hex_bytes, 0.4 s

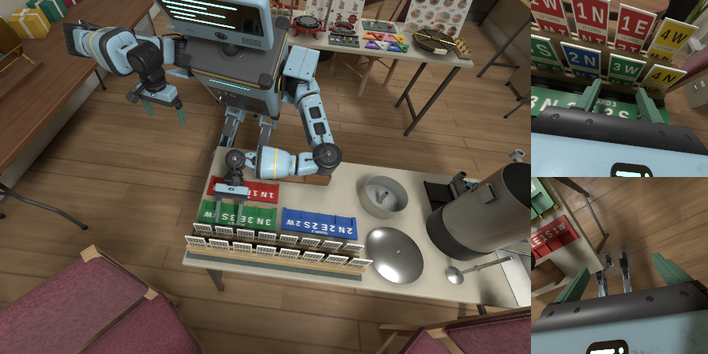R -304 590 637, 0 100 0, -95 0 30, 110. L -80 770 339, -10 50 -86, -99 0 12, 62. Base. Camera 833, 5 83 56, 100 -6 0

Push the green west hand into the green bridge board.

8008008008008008000007FF81197081D7FC7F5706800800800
